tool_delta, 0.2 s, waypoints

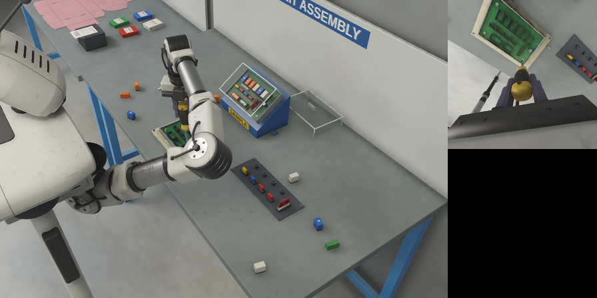R -133 837 1070, 0 100 -1, 99 -1 -14, 31. Base. Camera 1044, -1 68 74, 100 1 0

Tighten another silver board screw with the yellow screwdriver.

R511491494500500468490 B500500500
